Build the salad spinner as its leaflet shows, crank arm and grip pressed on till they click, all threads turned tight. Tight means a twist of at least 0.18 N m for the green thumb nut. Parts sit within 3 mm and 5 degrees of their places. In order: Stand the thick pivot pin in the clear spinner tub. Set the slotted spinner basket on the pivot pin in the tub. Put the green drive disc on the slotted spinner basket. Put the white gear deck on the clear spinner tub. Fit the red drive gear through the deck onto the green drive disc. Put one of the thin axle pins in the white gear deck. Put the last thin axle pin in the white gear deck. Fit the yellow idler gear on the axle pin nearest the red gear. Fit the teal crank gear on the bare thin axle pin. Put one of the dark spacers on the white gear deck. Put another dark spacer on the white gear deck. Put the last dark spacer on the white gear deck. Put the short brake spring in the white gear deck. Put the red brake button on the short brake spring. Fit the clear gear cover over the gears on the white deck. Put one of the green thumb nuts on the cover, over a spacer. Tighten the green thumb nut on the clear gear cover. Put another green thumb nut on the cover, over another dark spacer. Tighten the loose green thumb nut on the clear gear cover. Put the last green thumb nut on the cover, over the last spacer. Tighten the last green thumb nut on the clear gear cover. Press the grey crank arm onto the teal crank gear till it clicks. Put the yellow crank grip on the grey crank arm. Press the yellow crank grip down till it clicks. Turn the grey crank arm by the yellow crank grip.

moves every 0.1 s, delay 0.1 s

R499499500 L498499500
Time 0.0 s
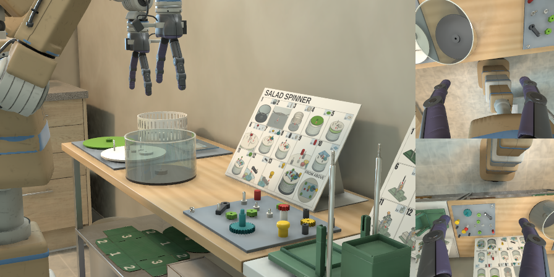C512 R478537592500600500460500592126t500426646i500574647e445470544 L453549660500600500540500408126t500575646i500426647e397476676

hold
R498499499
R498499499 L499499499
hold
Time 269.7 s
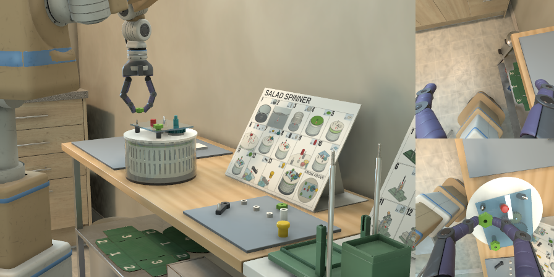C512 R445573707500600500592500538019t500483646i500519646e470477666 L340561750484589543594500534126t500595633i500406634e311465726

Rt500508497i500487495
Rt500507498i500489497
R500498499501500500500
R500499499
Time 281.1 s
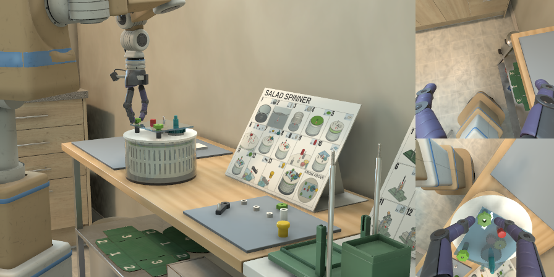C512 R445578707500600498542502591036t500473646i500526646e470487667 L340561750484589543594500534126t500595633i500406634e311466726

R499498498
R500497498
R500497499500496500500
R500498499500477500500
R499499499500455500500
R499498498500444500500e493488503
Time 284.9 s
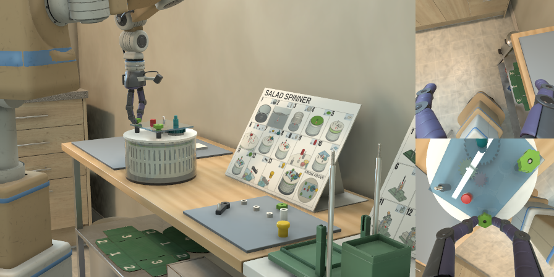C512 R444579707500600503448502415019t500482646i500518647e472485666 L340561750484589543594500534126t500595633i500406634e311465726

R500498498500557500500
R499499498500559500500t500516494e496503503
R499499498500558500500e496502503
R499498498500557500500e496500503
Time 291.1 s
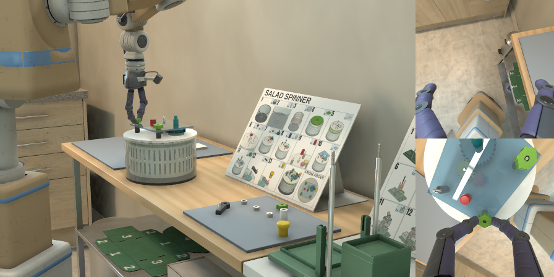C512 R444579707500600503445502417018t500482646i500517646e472486666 L340561750484589543594500534126t500595633i500406634e311465726

R500498498500559500500e495502503
R499499499500559500500e494498504
R500499499500559500500e496498503
R500498499500558501500e495499503
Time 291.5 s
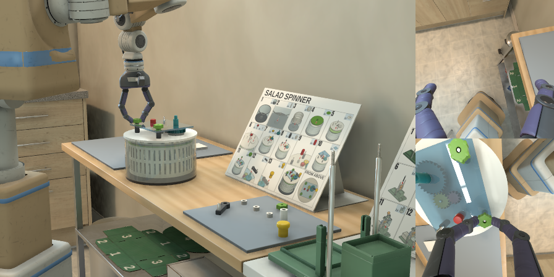C512 R444579707502600502401502487018t500482645i500517646e471486667 L340561750484589543594500534126t500595633i500406634e311465726

R500498498500559501500
R500499498500559500500e495500503
R500499499500559500500
R500498499500560500500e497497502
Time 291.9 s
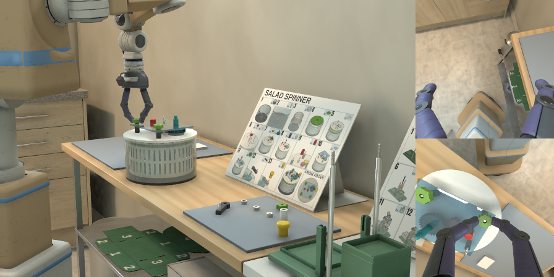C512 R444579707502600500425502566018t500483645i500517646e470486667 L340561750484589543594500534126t500595633i500406634e311466726

R500498498500559501500e498498501
R500498498500559500500e499499501
R500499498500559500500
R499498498500554500500t500511496i500483494
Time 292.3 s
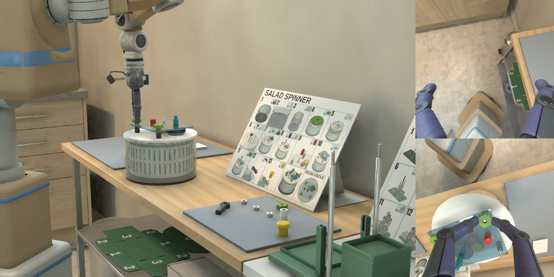C512 R444579707501600498500502600018t500483645i500517646e470486667 L340561750484589543594500534126t500595633i500406634e311465726

R500498498500535500500t500504499i500494498
R500498498500514500500t500499500i500501500
R500497499t500497500i500503500
Rt500495500i500505500
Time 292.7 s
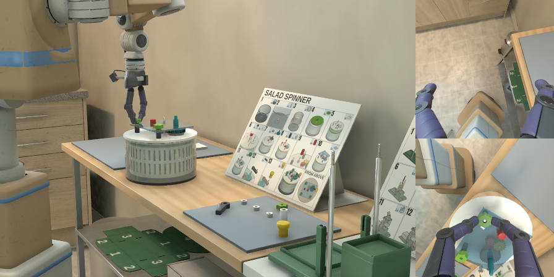C512 R444579707500600498541502591021t500481646i500519647e470488667 L340561750484589543594500534126t500595633i500406634e311465726

R499497499t500492500i500508500
R499497498500496500500t500494500i500506500
R499498498500477500500e496494502
R500498499500455500500
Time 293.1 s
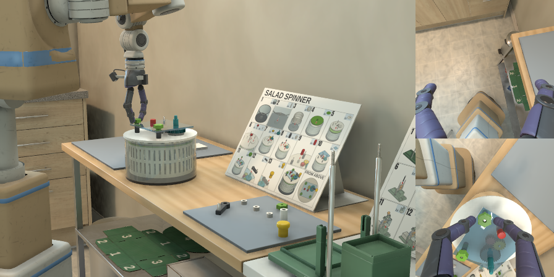C512 R444578707500600498535502594035t500474646i500525647e470487667 L340561750484589543594500534126t500595633i500406634e311466726

R499498499501445500500
R499498499501442500500e494487502
R500499498500442500500
R500499498500442500500
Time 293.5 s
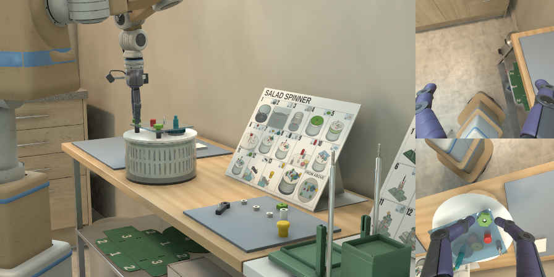C512 R444578707502600499459501591036t500473646i500526647e469482668 L340561750484589543594500534126t500595633i500406634e311466726

R499499498500441500500
R499499499500443499500
R500498499500442499500e493488502
R500498498500443500500e496493501
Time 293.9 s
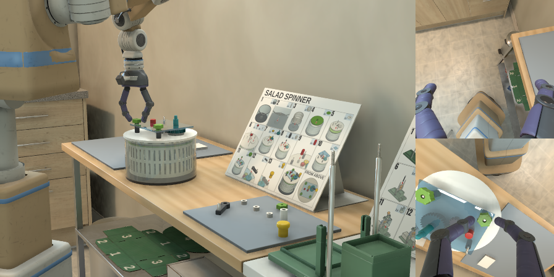C512 R444578707502600500408502540036t500473646i500526647e467479668 L340561750484589543594500534126t500595633i500406634e311466726

R500498498500443500500
R500499499500443500500e502502499
R500498499501442500500e502505500
R500499498500442500500
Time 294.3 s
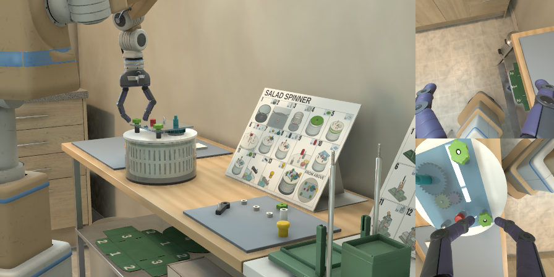C512 R444578707501600502414502449036t500473646i500526647e468477667 L340561750484589543594500534126t500595633i500406634e311466726

R500499498500443499500e501502500
R499499499500443500500
R499499499500441500500e501503500
R500498499501442500500
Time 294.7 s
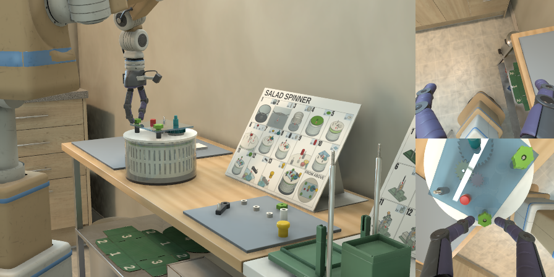C512 R444578707499600502479502402036t500473646i500526647e468477667 L340561750484589543594500534126t500595633i500406634e311466726

R500499499501442500500e500504501
R500498499500446499500
R500499498500465499500e498503502
R500498499500485500500
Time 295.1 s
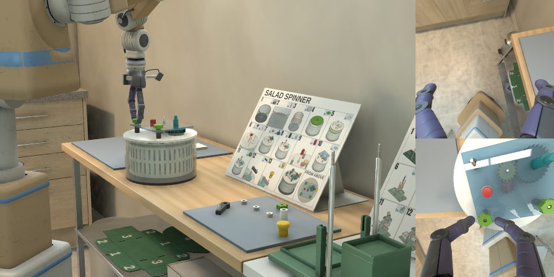C512 R444578707499600501554502416036t500473646i500526647e468477667 L340561750484589543594500534126t500595633i500406634e311465726

R500499498
hold
Rt500504500i500495500
R499500498500502500500
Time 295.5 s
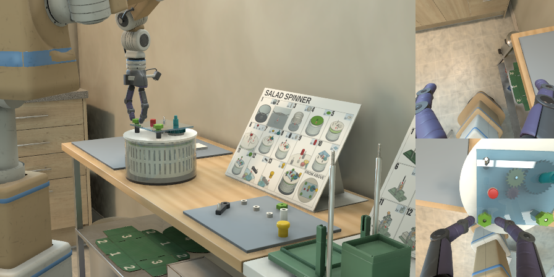C512 R444578707498600501559502419035t500474646i500525647e469477667 L340561750484589543594500534126t500595633i500406634e311465726

R499501498500503500500t500504500i500495500
R500501498501503500500t500504500i500495500
R500500499501506500500t500504500i500495500
R500499499500524500500t500504500i500495500
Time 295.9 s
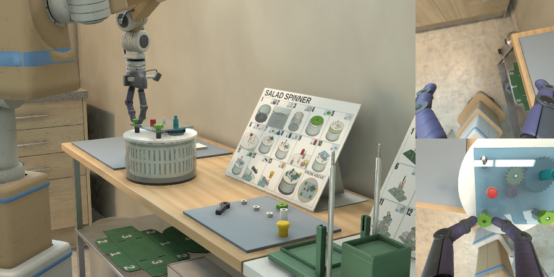C512 R444579707498600502554502416023t500479646i500519647e469478666 L340561750484589543594500534126t500595633i500406634e311465726

R500499498500545500500t500504500i500499500
R500499498500555500500t500504498i500492497
R500499498500557500500t500510496i500484493
R500499499500557500500t500515494i500477490
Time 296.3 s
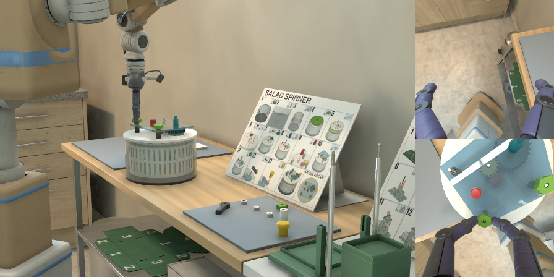C512 R444579707499600502486502401020t500481646i500517646e471482666 L340561750484589543594500534126t500595633i500406634e311465726

R500499499500557501500i500479491
R500498498500558501500e500508501
R500498498500557500500
R500499498500557500500e495503503
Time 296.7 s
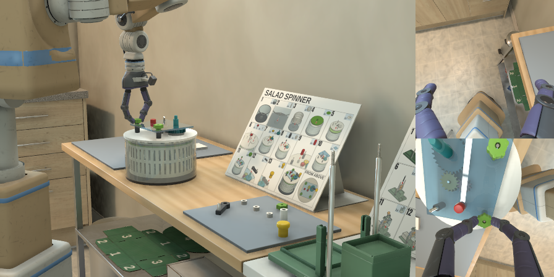C512 R444579707501600502418502443018t500482645i500516646e472486666 L340561750484589543594500534126t500595633i500406634e311465726

R500499498500558500500e496501503
R500498498500556500500e496499503
R500499498500558501500e494501503
R500499498500558501500e494499503
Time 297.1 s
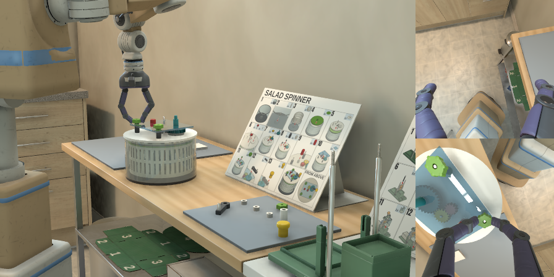C512 R444579707502600501402502522018t500482645i500517646e471486667 L340561750484589543594500534126t500595633i500406634e311465726

R500498498500558500500e495499503
R500498498500557500500e495500503
R500499498500557501500e496502502
R500499498500557501500e499502501
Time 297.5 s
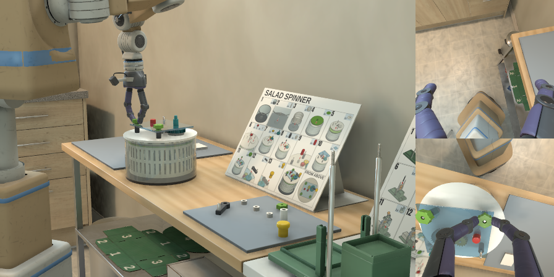C512 R444579707502600499452502588018t500482645i500517646e470486667 L340561750484589543594500534126t500595633i500406634e311465726

R500498498500557501500e498501501
R500499498500557500500
R500499498500554500500t500510496i500484494e501507500
R500498498500533500500t500503499i500494498
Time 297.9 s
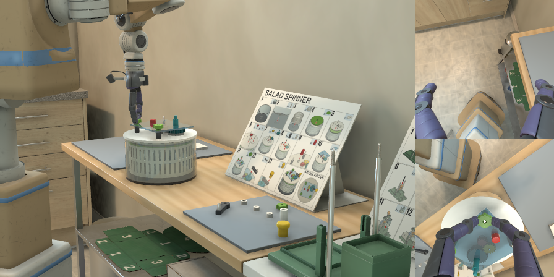C512 R444579707500600498531502595018t500482645i500517646e470487667 L340561750484589543594500534126t500595633i500406634e311466726

R500497498500512500500t500499500i500501500
Rt500497500i500503500
R500497498t500495500i500504500
Rt500492500i500507500
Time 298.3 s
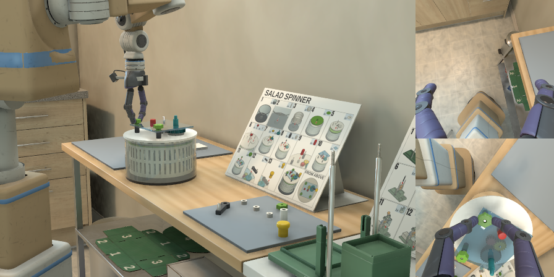C512 R444579707500600498541502591024t500479645i500520646e470487667 L340561750484589543594500534126t500595633i500406634e310466726

R500497499500496500500t500494500i500507500
R500498499500477500500i500505500
R499498499500456500500i500502500
R499499499500444500500e494488503
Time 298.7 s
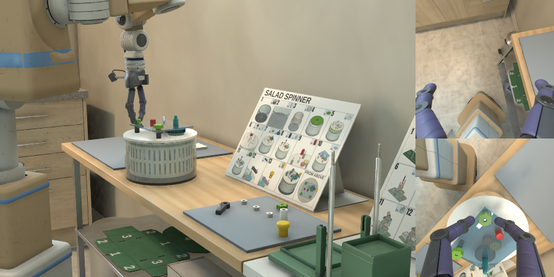C512 R444578707501600498509502600036t500473645i500526646e470486667 L340561750484589543594500534126t500595633i500406634e311466726

R499499498500443500500
R500498498501443500500
R499499498500443500500
R500498499500442499500e493488502
